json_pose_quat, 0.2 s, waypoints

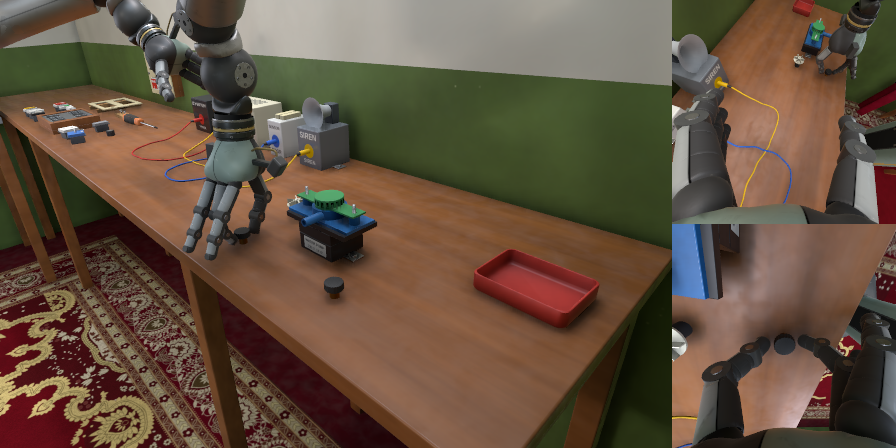R 417 4 24, -8 -3 -100, -92 -39 8, 32, tips 0 -25 145, 23 88 140, 0 24 146, -23 88 141. L 485 319 190, 24 -77 -59, -93 -37 9, 126, tips 0 76 145, 23 -74 147, 0 -74 147, -23 -74 147. Base. Camera 198 -604 335, 49 75 -44, 82 -56 -5
{"right": {"position": [0.417, 0.004, 0.024], "rotation": [0.035, 0.834, -0.550, -0.024], "gripper": 0.032, "thumb": [0.000, -0.025, 0.145], "index": [0.023, 0.088, 0.140], "middle": [0.000, 0.024, 0.146], "ring": [-0.023, 0.088, 0.141]}, "left": {"position": [0.485, 0.319, 0.190], "rotation": [0.287, 0.750, -0.484, 0.347], "gripper": 0.126, "thumb": [0.000, 0.076, 0.145], "index": [0.023, -0.074, 0.147], "middle": [0.000, -0.074, 0.147], "ring": [-0.023, -0.074, 0.147]}, "base": [0.000, 0.000, 0.000]}

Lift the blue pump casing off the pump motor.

{"right": {"position": [0.417, 0.004, 0.032], "gripper": 0.038, "thumb": [0.000, -0.030, 0.145], "index": [0.023, 0.100, 0.132], "middle": [0.000, 0.028, 0.146], "ring": [-0.023, 0.099, 0.132]}}
